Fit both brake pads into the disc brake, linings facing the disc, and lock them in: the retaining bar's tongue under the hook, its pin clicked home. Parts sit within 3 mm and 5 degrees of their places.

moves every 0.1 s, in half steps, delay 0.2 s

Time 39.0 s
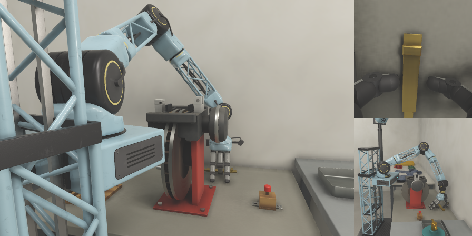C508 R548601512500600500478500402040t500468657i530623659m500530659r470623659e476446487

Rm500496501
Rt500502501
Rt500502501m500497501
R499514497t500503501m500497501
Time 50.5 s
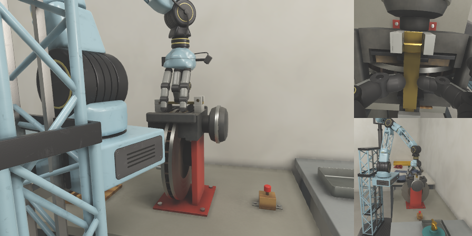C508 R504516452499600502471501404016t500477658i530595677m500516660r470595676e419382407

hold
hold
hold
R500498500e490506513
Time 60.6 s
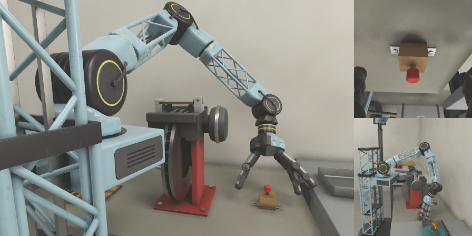C508 R573585435486587452595499470152t500409676i530625657m500589678r470624657e499446480

R500500500500498500500t500504500m500496500
Rt500504500m500496500
Rt500504500m500495500
Rt500503500
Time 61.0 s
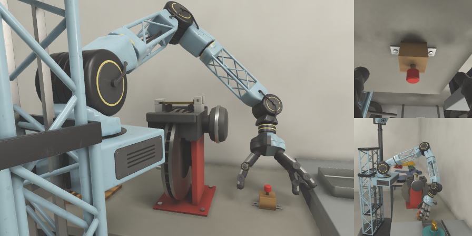C508 R573585435485587453596500470146t500413676i530625657m500583678r470624657e499446480

Rt500503500m500496500
Rt500503500m500496500
Rt500503500m500496500
Rt500503500m500496500
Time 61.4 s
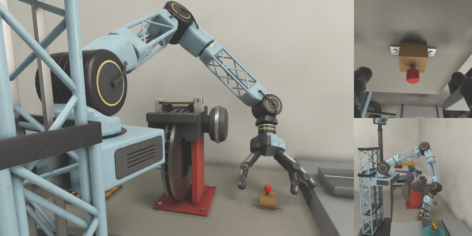C508 R573585435486587453596500471135t500418676i530625657m500577678r470624657e499446480

Rt500503500m500496500
Rt500503500m500496500
Rt500503500m500496500
Rt500503500m500495500
Rt500504500m500495500
Rm500495500
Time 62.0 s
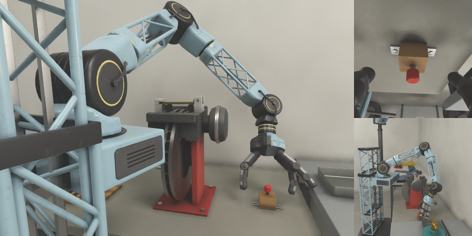C508 R573585435486587453596500471123t500424676i530625657m500570678r470624657e499446480

Rt500504499m500495500
Rt500503499m500495500
Rt500504500m500495500
Rt500504500m500495500
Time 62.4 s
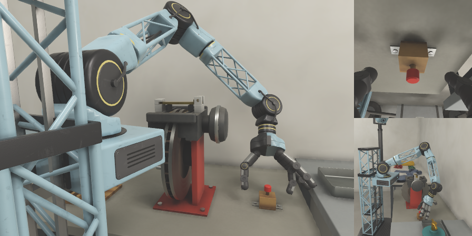C508 R573585435486587453596500471114t500428676i530625657m500565678r470624657e499446480

Rt500504500m500495500
Rt500505500m500495500
Rt500505500m500495500
Rt500505500m500495500
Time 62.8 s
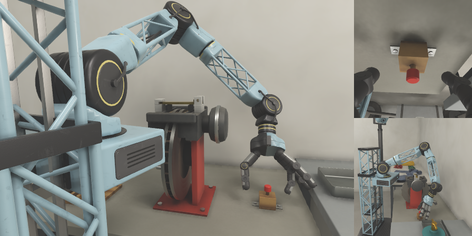C508 R573585435486587453596500471104t500432676i530625657m500559678r470624657e499446480

Rt500505500m500495500
Rt500504500m500495500
Rt500505500m500495500
Rt500505500m500495500
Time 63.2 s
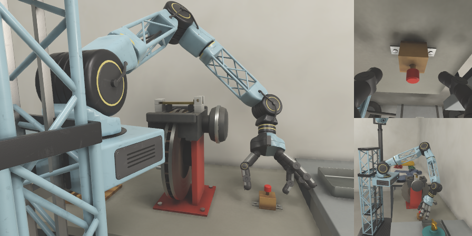C508 R573585435486587453596500471093t500437676i530625657m500553678r470624657e499446480

Rt500505500m500495500
Rt500504500m500495500
Rt500504500m500495500
Rt500505500m500495500
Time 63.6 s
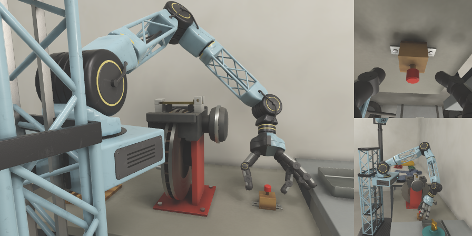C508 R573585435486587453596500471083t500442676i530625657m500548678r470624657e499446480

Rt500505500m500495500
Rt500505500m500495500
Rt500505500m500495500
Rt500505500m500495500
